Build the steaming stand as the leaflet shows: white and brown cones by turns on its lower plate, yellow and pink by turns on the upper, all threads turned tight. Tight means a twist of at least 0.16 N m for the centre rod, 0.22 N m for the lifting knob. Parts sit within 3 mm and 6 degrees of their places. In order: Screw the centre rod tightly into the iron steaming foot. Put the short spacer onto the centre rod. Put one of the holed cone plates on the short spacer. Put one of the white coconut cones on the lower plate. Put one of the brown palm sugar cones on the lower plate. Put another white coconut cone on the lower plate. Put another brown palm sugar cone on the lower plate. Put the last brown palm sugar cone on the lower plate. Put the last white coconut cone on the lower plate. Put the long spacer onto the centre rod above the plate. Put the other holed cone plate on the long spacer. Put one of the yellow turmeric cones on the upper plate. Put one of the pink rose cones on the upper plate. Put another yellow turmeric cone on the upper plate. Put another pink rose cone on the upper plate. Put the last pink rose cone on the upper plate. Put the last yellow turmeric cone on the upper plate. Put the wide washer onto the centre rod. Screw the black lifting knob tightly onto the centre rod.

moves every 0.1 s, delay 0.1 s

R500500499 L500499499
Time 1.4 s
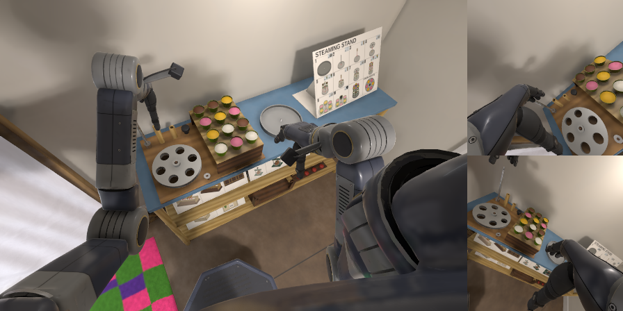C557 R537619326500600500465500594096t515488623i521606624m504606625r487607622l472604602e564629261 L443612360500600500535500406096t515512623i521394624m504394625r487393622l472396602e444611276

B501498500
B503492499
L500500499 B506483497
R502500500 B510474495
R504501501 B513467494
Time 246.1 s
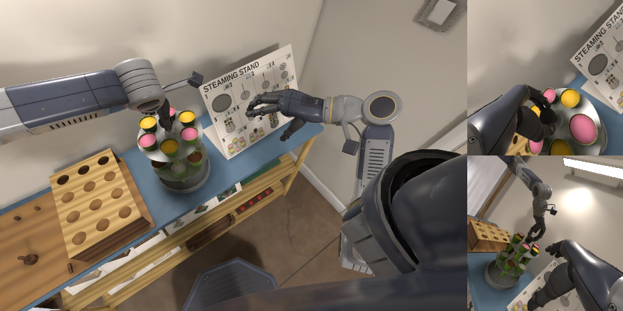C557 R522605341445582517422443525096t515488623i521606624m504606625r487607622l472604602e571627270 L453612351500600500539500408030t516478625i524434625m506432625r490457556l478458551e400543282

L498500498
L498500499
L498499500
L499499500
L500500499
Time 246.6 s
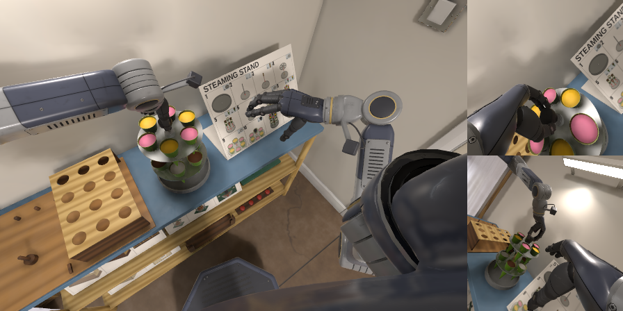C557 R522605341445582517422443525096t515488623i521606624m504606625r487607622l472604602e571627270 L453612351500600500539500408030t516478625i524433625m506432626r490457556l478458551e400543282

L500501498
L500503498
L500503499
L500502499
hold
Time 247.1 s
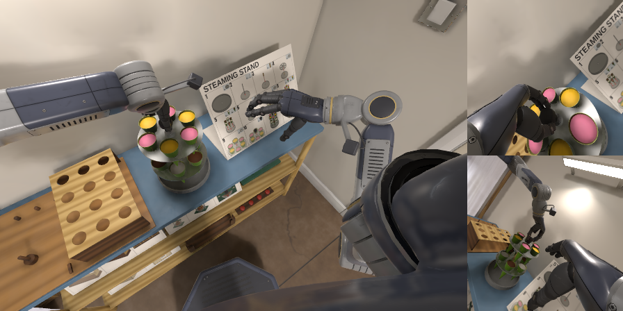C557 R522605341445582517422443525096t515488623i521606624m504606625r487607622l472604602e571627270 L453613351500600500539500408030t516478625i524433625m506432625r490457556l478458551e400544282

hold
hold
L500500498500508500500
L500501498500517500500
L499501498500520500500e489501490
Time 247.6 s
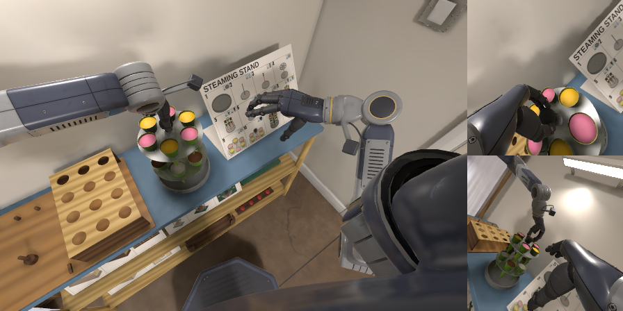C557 R522605341445582517422443525096t515488623i521606624m504606625r487607622l472604602e571627270 L453613351500600500535500406030t516477625i524433625m506432625r490457556l478458551e399544281

L499500498500519500500
L499500498501519500500t499482495i498509497
L500500498501520500500
L500500498500520500500
L499500499500518500500e492503492
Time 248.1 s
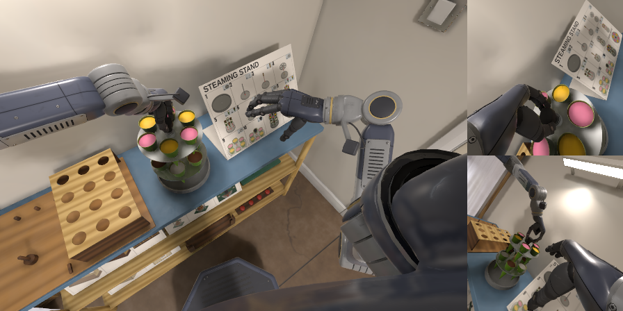C557 R522605341445582517422443525096t515488623i521606624m504606625r487607622l472604602e571627270 L453614351499600500498500400030t517477624i523433625m506432626r490457556l478458551e393545275

L499500499500511500500
hold
hold
hold
L499500499500502499500t499486497i500507499m500507498
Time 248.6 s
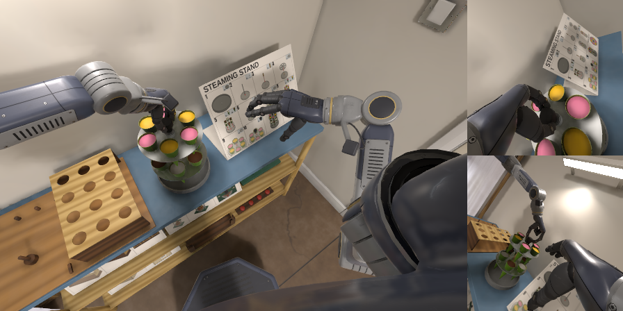C557 R522605341445582517422443525096t515488623i521606624m504606625r487607622l472604602e571627270 L453614351499600500481500402030t517477624i523433625m506432626r490457556l478458551e391546273

L499501498500504499500t499495499i500502499m500502499
L499501498500504500500t500501500i500499500m500499500
L501502496t500502500i499498500m500498500
L511501484500499500500t500503500i499497500m500497500
L520501476500496500500t500504500i500496500m500496500e505494504
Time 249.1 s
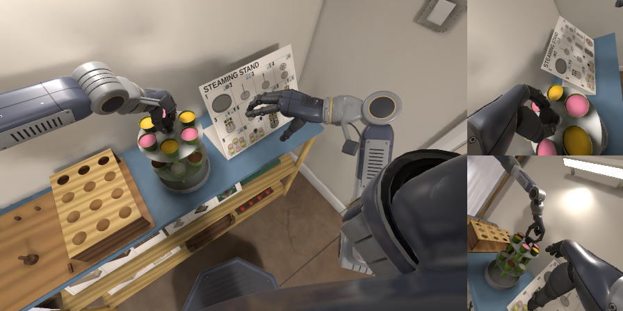C557 R522605341445582517422443525096t515488623i521606624m504606625r487607622l472604602e571627270 L454614350500600500477500403035t517479624i523430625m506429626r490457556l478458551e390547273

L518501500500496500500t499503500i500496500m500499499r500502504l500501504e513497514
L507501527500497500500t499501500i500497500m500505498r500501503l500501503e518504520
L491499523500497500500i500499500r500502506l501502506
L478500505500497500500t499499500m500501500r500501504l501500503
L471499503500497500500t497499500l500500503
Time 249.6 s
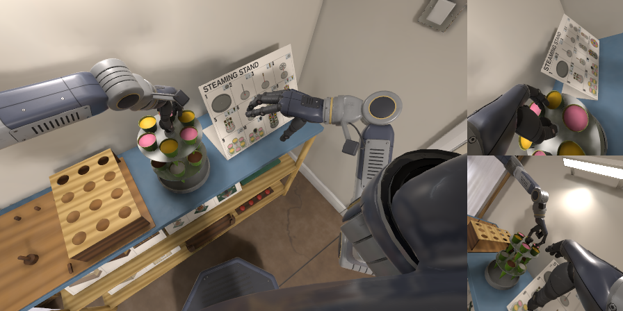C557 R522605341445582517422443525096t515488623i521606624m504606625r487607622l472604602e571627270 L457614354500600500483500401042t520483625i523425625m506425625r490459561l478460556e394547277

L470499507t492497500r500500502l500500502
L474500489501498500500t491492499r500500502e486498483
L485500467501498500500t494490499r500500502e482491475
L506499474501498500500t499498500r500500502l501500501
L527498493500498500500t502501500r500500502
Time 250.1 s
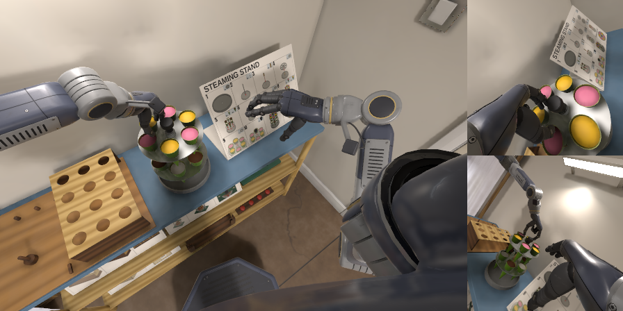C557 R522605341445582517422443525096t515488623i521606624m504606625r487607622l472604602e572626270 L446614347499600500488500401040t512480624i523424626m506425625r490460564l478460559e388545268

L539499494499498499500i501502500l501501501
L540500489499499499500i502507499e518498520
L525500508499499500500i501510499
L506500529500499500500i501503499m501510498
L487499522500498500500i500500501m500504499
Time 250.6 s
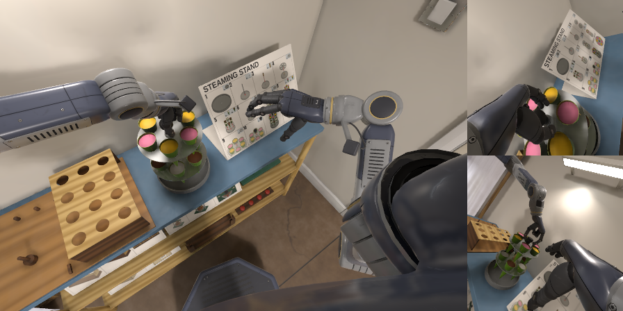C557 R522604341445582517422442525096t515488623i521606624m504606625r487607622l472604602e571627270 L459614351499600500492500400041t515481624i524427625m506424625r490460566l479461560e394545277

L476500503500498500500i500498500m500501500e491499491
L471500501501498500500i500499500m500499500e489497488
L470500505501498500500t493497500
L476500487500498500500t492492499m500499500
L488500466500498500500t495491499
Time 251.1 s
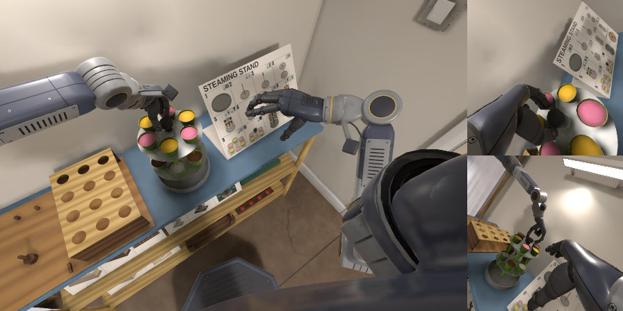C557 R522604341445582517422443525096t515488623i521606624m504606625r487607622l472604602e571626271 L447614355500600500496500400044t515484625i524425625m506425625r490460566l479461560e392546275

L509499475501497500500t500498500
L527498496t502500500e513497516
L539499497499499500500
L540500493499499500500i501508500
L524500510499499500500i500509500m501506500
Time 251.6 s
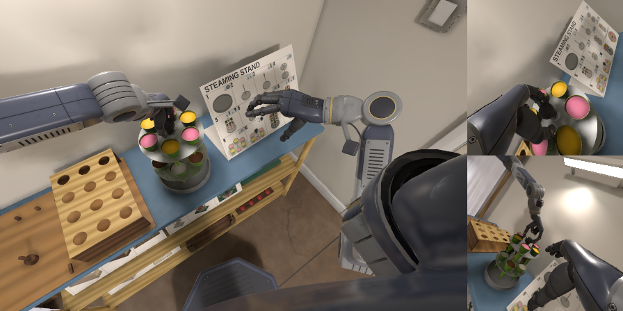C558 R522605340445582517422443525096t515488623i521606624m504606625r487607622l472604602e572627269 L456614347499600500501500400046t515481624i524421625m506417626r490460566l479461560e393545274

L503500530500499500500i500503500m501510499e516505516
L485499521500498500500i500499500m500504500
L476500501500498499500m499500500
L470500498501497500500t498500500m500499500
L469500502t493498500m500499500
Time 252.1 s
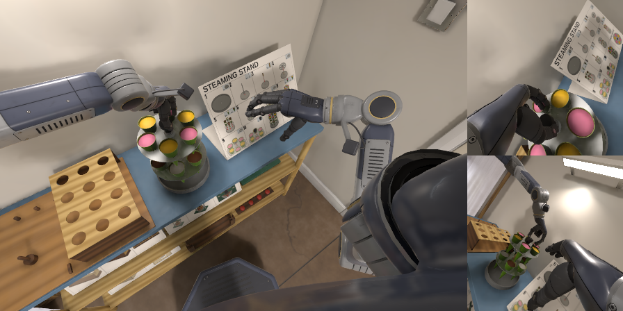C557 R522605341445582517422443525096t515488623i521606624m504606625r487607622l472604602e571627270 L453614354500600500504500400044t521485624i524425626m506426625r490460566l479461560e395546278

L477500485500498500500t492493500e485497483
L491501465500498500500t495491500e484492480
L511500476500498500500t500498500e500494498
L527499498500498500500
L539499501500498500500t502501500
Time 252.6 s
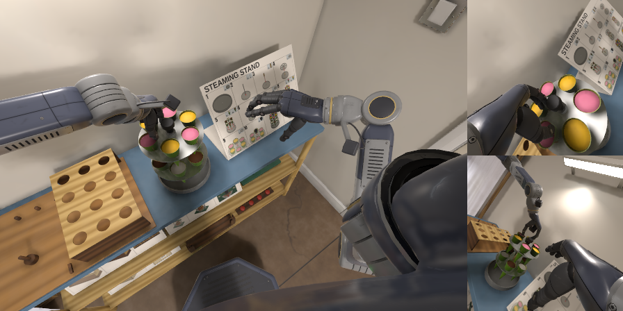C557 R522604341445582517422443525096t515488623i521606624m504606625r487607622l472604602e572626270 L449614347499600500510500400042t513480624i522421626m506425625r490460566l479461560e391544272

L540499497i501508499
L523500513499500499500i501510499e517503517
L499500530499498499500i500503500m501510499e513506513
L482499520500498500500i500499500e500504501
L476500498500498500500m500501500e489499490
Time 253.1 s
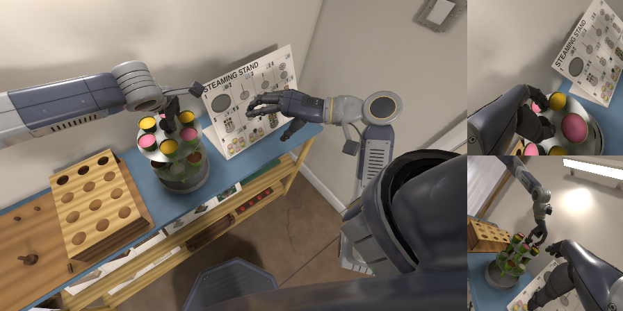C557 R522605341445582517422442525096t515488623i521606624m504606625r487607622l472604602e570627270 L457614356500600500513500401040t515481624i524427625m507426625r490460566l479461560e398546282

L471500495m500499500e485499486
L470500499501497501500t493498500e487499487
L479500483501497500500t492493499e486496484
L495500465500498500500t495491499
L513499477500498500500t500498500
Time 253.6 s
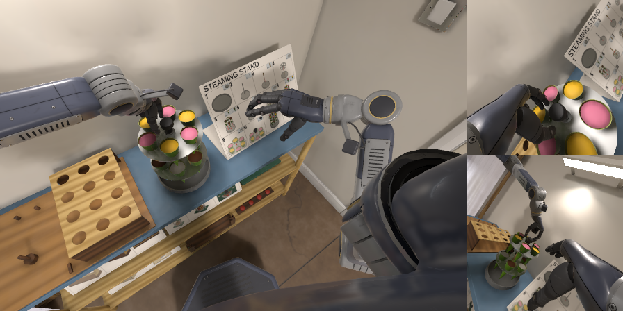C557 R522604341445582517422443525096t515488623i521606624m504606625r487607622l472604602e572626270 L447614349500600500517500402041t514482624i524425625m507425625r490460566l479461560e393545275

L526499501500498500500t502500500
L538500505500499500500e525502526
L540500501500499500500t501501500i501507500e524500523
L521500514499499500500i501508500m500505499e519502517
L496500529499499500500i500502500m500509498e512507511
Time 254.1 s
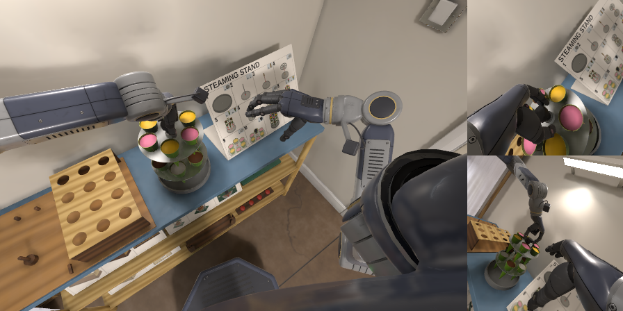C558 R522605340445582517422443525096t515488623i521606624m504606625r487607622l472604602e571627269 L460614348499600500521500402043t515481624i523425625m507420626r490460566l479461560e399544280

L480499518500498499500m500503499e498504499
L476500496501498499500i500499500
L472500492501498500500i500499500m500499501
L470500496500497501500t493497500
L481500481500497501500t493492499e485497485
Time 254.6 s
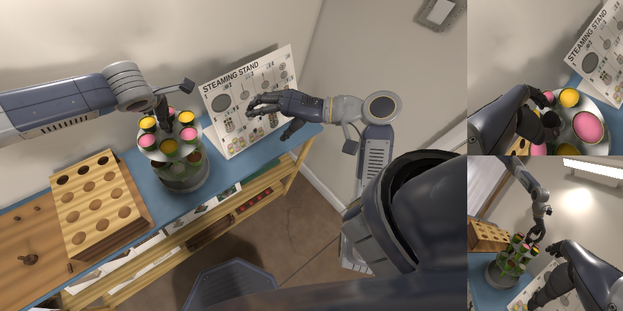C557 R522604341445582517422442525096t515488623i521606624m504606625r487607622l472604602e571627271 L449614354500600500525500403048t519489625i524426625m506425625r490460566l479461560e396546280

L498500464500498500500t495491499e488492486
L515500479501498500500t500498500e503495502
L526499504500498500500t501501500
L537499508500499500500
L540499504500499500500t501501500i501506499
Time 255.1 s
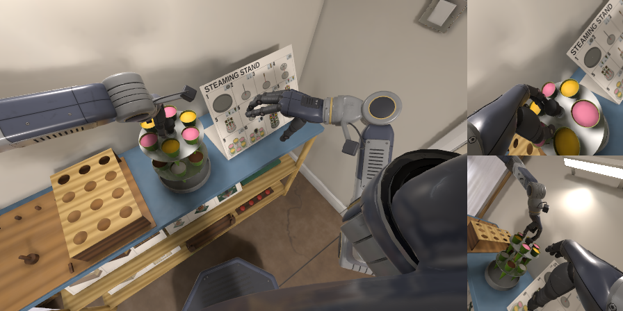C557 R522605341445582517422443525096t515488623i521606624m504606625r487607622l472604602e572627270 L453614348500600500530500405044t514481624i523419626m506424626r490460566l479461560e397544278

L519500516499499499500i501508499e518503515
L493500528499499499500i500502500m501510498e507504506
L481499512500498500500m500504499e496501497
L482500486501498500500i500499500m500500499
L488500482i500499500m500499500
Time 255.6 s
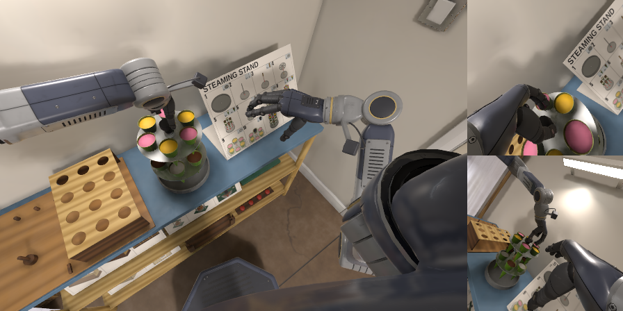C557 R522604341445582517422443525096t515488623i521606624m504606625r487607622l472604602e571627270 L455614354500600499533499406040t517482624i524426625m506426625r490460566l479461560e402545284

L495499491
L500499497
hold
hold
hold
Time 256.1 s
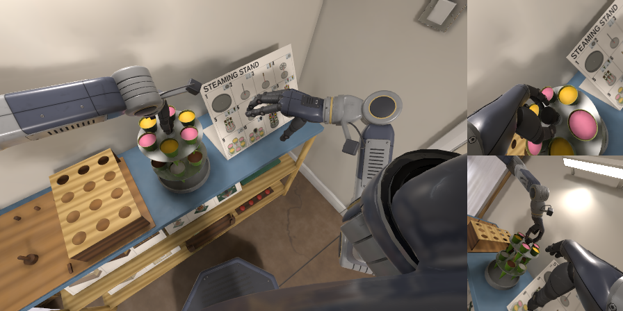C557 R522604341445582517422443525096t515488623i521606624m504606625r487607622l472604602e571627270 L453614351499600500534500406041t515481624i524425625m507425625r490460566l479461560e399545281

L517499492
L530499491
L515500510e515502512
L491500527m500507499e506503505
L478499515e493501495
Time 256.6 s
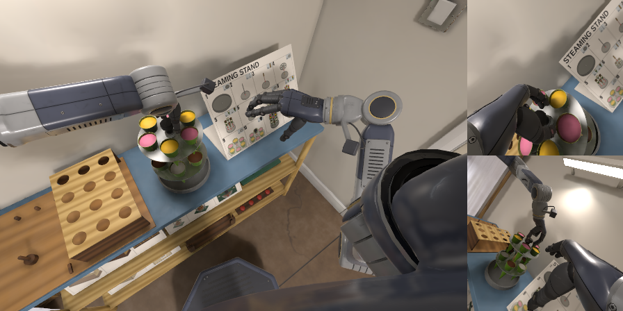C557 R522605341445582517422443525096t515488623i521606624m504606625r487607622l472604602e571627270 L459614353499600500534500406041t515481624i524425625m507424625r490460566l479461560e403546285

L476500493e485499488
L473499489m500499500
L470500493t493498500m500499500
L481500480t492493499
L500500465t494491499e488494487
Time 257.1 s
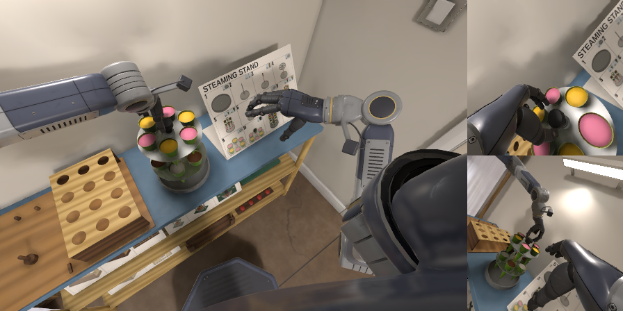C557 R522604341445582517422442525096t515488623i521606624m504606625r487607622l472604602e571627271 L446614353499600500534500406045t516485625i524425625m507425625r490460566l479461560e396545280

L516499480500500500500t499497500e503495502
L525499505t502500500e519501518
L536500510i501502500e526504524
L539500506e524505521
L519499517i501508500e517505514
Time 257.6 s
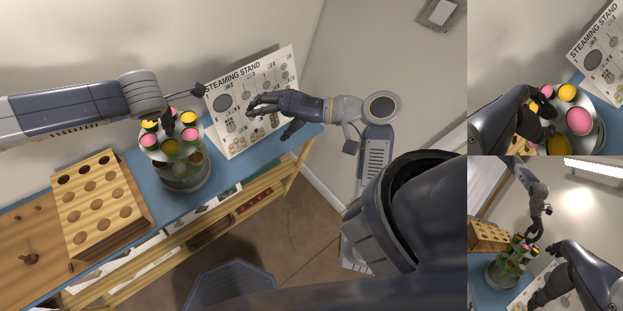C557 R522605341445582517422443525096t515488623i521606624m504606625r487607622l472604602e572627270 L457614349499600500535501406046t515481624i524421626m505419626r490460566l479461560e400544281

L494499529i500503500m501509499e505507505
L479499514i499500500e494503496
L476500492i500499500m500501500e484498487
L473500490i500499500e482498485
L470500494t492500500e483499485
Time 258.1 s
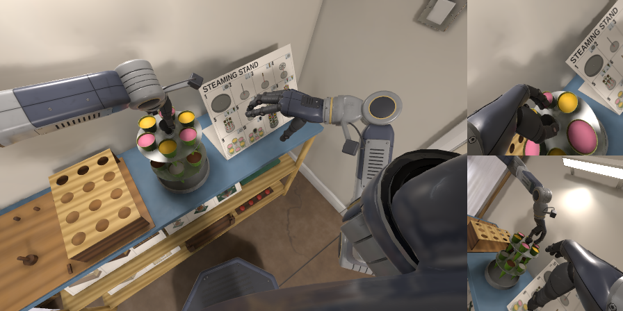C557 R522605341445582517422443525096t515488623i521606624m504606625r487607622l472604602e571627270 L453614354500600500534500406042t524483624i524426626m506426625r490460566l479461560e400545282

L479500478t490497500e484496484
L495501464t489491500e487495486
L515500481e502498502
L525499506t499499500e518503518
L536499511t501500500e525503523
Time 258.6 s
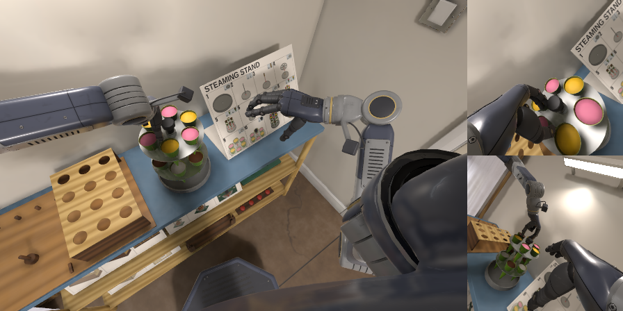C557 R522604341445582517422443525096t515488623i521606624m504606625r487607622l472604602e572627271 L450615346499600500535500406041t514481625i522424626m506426625r490460566l479461560e396544277

L542499507i502503500
L521499517i502508499
L496499528
L479499515i500500499e494502496
L477500493i499499500e484496487
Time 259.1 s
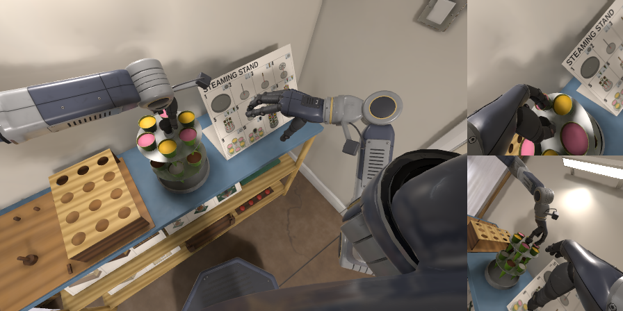C557 R522605341445582517422442525096t515488623i521606624m504606625r487607622l472604602e570627270 L456614356499600500534500406040t515481625i524427625m506425625r490460566l479461560e402546285

L473500490e481497484
L470500493t492500500i500499501e483500485
L479501478e484496484
L492502464t484495499e487494486
L511500484t494496499
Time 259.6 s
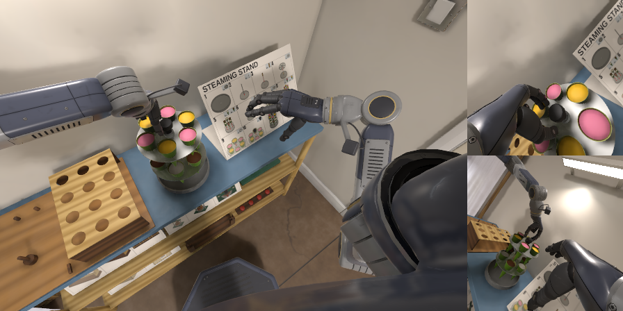C557 R522605341445582517422443525096t515488623i521606624m504606625r487607622l472604602e571627270 L447614348500600500534500406043t516483625i524425626m506425625r490460566l479461560e395545277

L519499513t500499500
L518499518
L511499509
hold
hold
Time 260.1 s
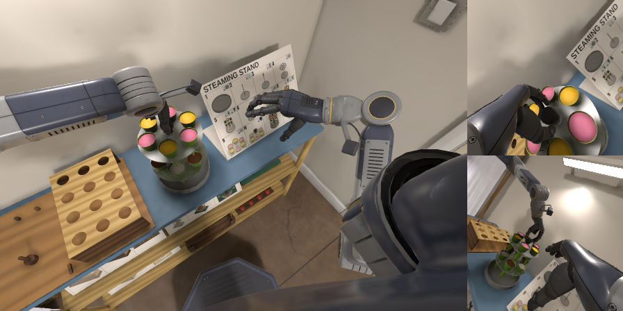C558 R522605341445582517422443525096t515488623i521606624m504606625r487607622l472604602e570627270 L453615350499600500534500406041t514481624i524425626m506425625r490460566l479461560e398546280

hold
hold
Lt501496500i500505500m500504500
Lt501495500i500506500m500505500
Lt500495500i500506500m500505500
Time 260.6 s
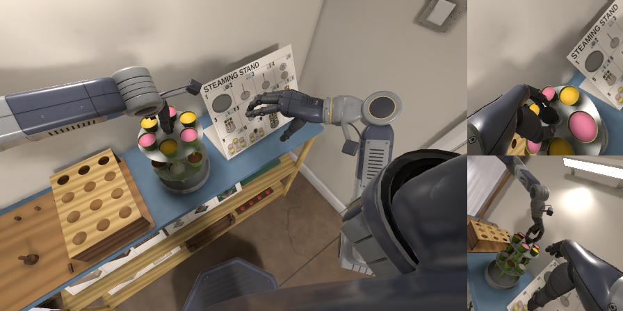C557 R522605341445582517422443525096t515488623i521606624m504606625r487607622l472604602e571627270 L453615351500600500534500406036t515479625i524428626m506428625r490460566l479461560e399546281

Lt500495500i500507500m500505500
Lt500499500i500502500m500501500
Lt501490497i499506498m500504498r500500499l500500499
Lt502480495i498510497m500508497r500500497l500500497
Lt502474492i498514496m499512496l501500497
Lr500500497
Lt502474492i498515496m499512496r500500497l501499497
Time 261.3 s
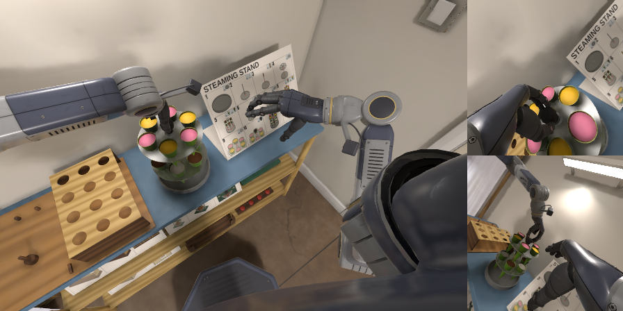C557 R522605341445582517422443525096t515488623i521606624m504606625r487607622l472604602e571627270 L453615351500600500534500406029t515475624i524431626m506431625r490460564l479461557e399546281

L500499499500501500500
L500499499500508500500r500500497l500500498
L500499499500515500500r500500497l500500498e490500491
L500499499500518500500
L500499499501518500500
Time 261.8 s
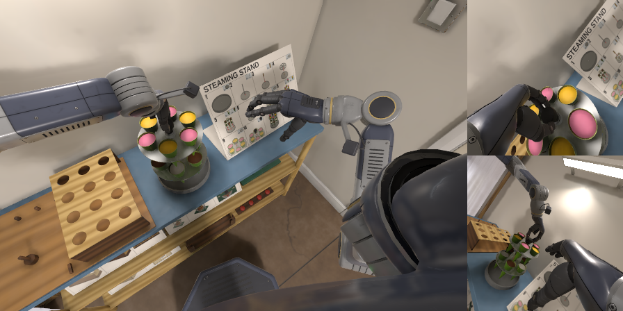C557 R522605341445582517422443525096t515488623i521606624m504606625r487607622l472604602e571627270 L453614351499600500523500403029t517475624i523431626m505433625r490460559l479461554e397546279

L501499498501519499500t498474491m501510496r500499498l500499498e489501489
L501500498500519499500
L501500498500519500500t496474491i499516495
L502500498500519500500t495475492r499499499l500499499
L502500498500519500500
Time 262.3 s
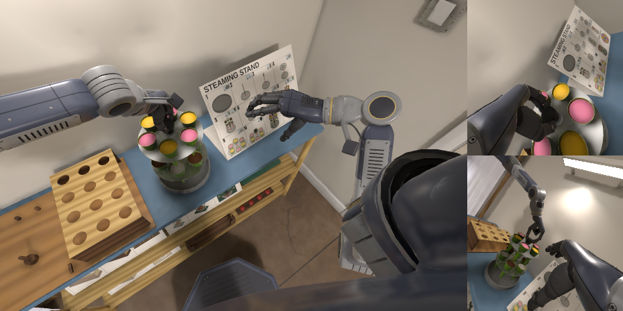C557 R522605341445582517422443525096t515488623i521606624m504606625r487607622l472604602e571627270 L453615351499600500489500401028t519475624i523430626m505433625r490459557l479459551e391547274

L502500498500519500500
L501500498500519499500t494475492r500498500e495509495
L501499498500519499500
L502499498500520500500
L502499498500520500500t492475492
